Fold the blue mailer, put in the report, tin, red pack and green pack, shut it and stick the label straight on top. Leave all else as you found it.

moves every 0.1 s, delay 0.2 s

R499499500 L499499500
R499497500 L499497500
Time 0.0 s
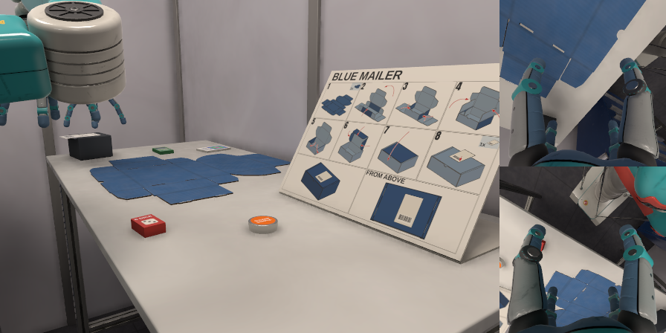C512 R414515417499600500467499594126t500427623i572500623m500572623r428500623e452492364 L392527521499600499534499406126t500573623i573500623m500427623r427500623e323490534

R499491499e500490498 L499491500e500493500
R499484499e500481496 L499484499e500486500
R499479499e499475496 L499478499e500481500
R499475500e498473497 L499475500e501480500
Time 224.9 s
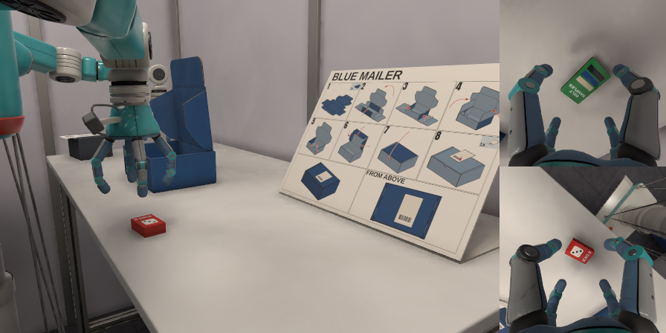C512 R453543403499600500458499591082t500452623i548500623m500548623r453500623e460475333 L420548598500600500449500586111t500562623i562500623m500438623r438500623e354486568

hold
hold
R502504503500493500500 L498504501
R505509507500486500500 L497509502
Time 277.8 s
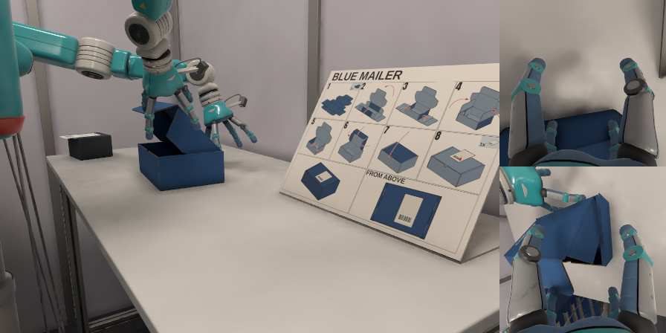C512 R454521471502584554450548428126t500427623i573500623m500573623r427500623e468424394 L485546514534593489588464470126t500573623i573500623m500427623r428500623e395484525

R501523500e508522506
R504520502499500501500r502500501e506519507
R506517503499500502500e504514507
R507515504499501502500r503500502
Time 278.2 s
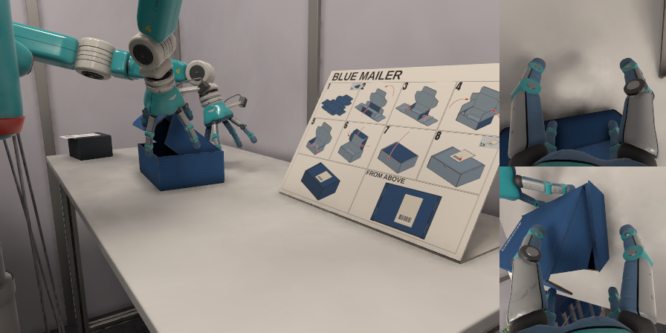C512 R454531471500585553448545427126t500427623i573500623m500573623r425500622e472433396 L485546514534593489588464470126t500573623i573500623m500427623r428500623e395484525

R508512504498501503500r504500502
R508509504498500504500r505500502 Lr499500500
R507506504498500503500r506500502
R506505503498501503500
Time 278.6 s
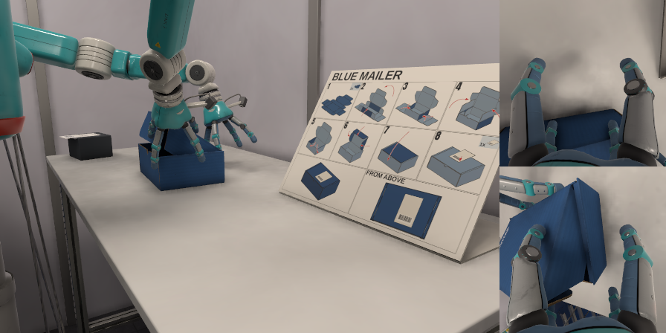C512 R457539473496586551446541426126t500427623i573500623m500573623r424500622e472436401 L485546514534593489588464470126t500573623i573500623m500427623r428500623e395484525

R504502502498501502500r506500503
Rr506500503 Lr499500500
Rt500502501r507500503
hold
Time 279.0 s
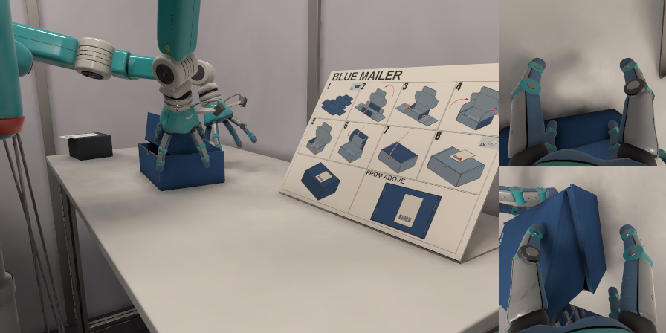C512 R459540474492587549445537425126t500426622i573500623m500573623r425500622e471435406 L485546514534593489588464470126t500573623i573500623m500427623r428500623e395484525

R500501499r507500503
R498503500500501499500t500502501r507500502
R497504500501501498500r508500502
R496506500501501496500t500503502r507500502
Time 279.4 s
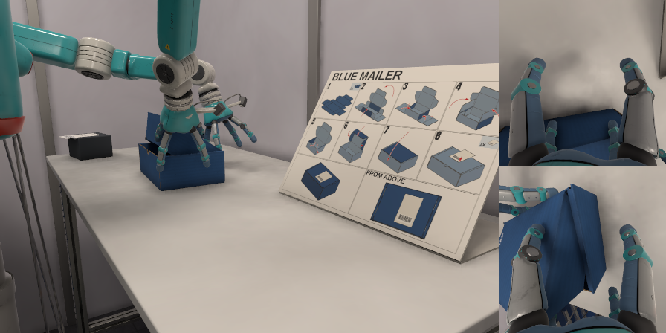C512 R459540474492587549445537425126t500426623i573500623m500573623r426500623e471435406 L485546514534593489588464470126t500573623i573500623m500427623r428500624e395484525

R496506499501501495500t500504502
R496506498502500495500t500505502
R496505498502500495500t500506502
R495503498
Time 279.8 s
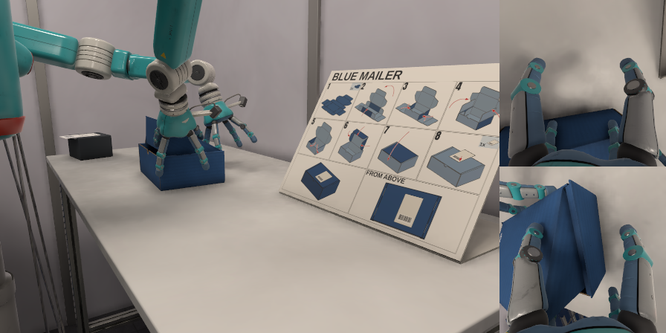C512 R458543474498586551447542427126t500424622i573500623m500573623r429500623e474442400 L485546514534593489588464470126t500573623i573500623m500427623r428500624e395484525

R494502498500500500500t500507503r504500502
R494501497499500502500t500508503
R494501497498500503500t500509504
R494501497498500503500t500511504r503500501 Lr501500500
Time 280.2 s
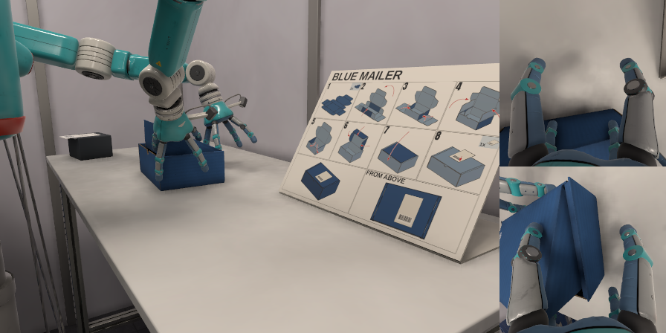C512 R457544474501585553448546428126t500423622i573500623m500573623r429500624e476448397 L485546514534593489588464470126t500573623i573500623m500427623r427500623e395484525

R494502497498500503500t500512504r502500501
Rt500514505
Rt500514505r501500500 Lr499500500
Rt500515505r501500500 Lr499500500
